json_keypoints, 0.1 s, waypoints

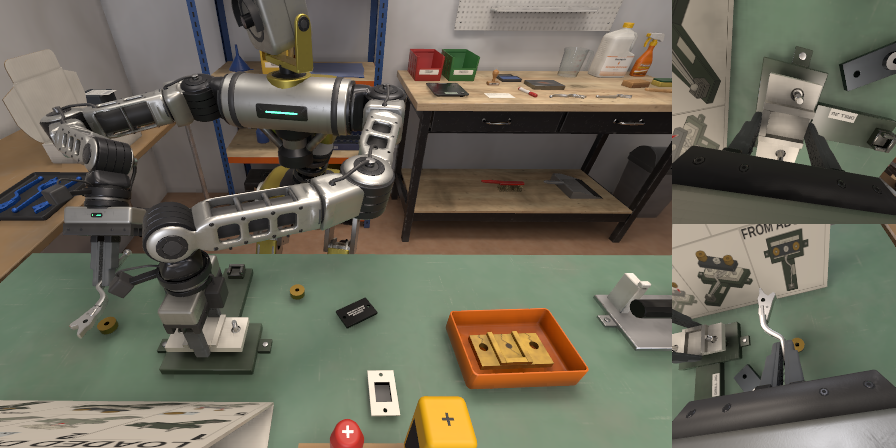R 501 -201 968, 63 12 -76, 20 -98 0, 5. L 530 -7 914, 0 0 -100, -98 -19 0, 57. Base. Camera 811 259 1384, -78 -15 -60, -19 98 0
{"right": {"points": [425.0, -215.7, 1059.4, 498.6, -188.8, 967.6, 503.4, -213.1, 967.7]}, "left": {"points": [530.0, -6.8, 1034.1, 492.2, -14.4, 914.1, 567.9, 0.6, 914.1]}, "base": [0.0, 0.0, 0.000]}

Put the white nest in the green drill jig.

{"right": {"points": [424.7, -215.5, 1059.1, 499.2, -191.1, 967.8, 502.9, -210.8, 967.7]}, "left": {"points": [530.0, -6.5, 1015.1, 497.0, -13.0, 895.0, 563.1, -0.8, 895.1]}}
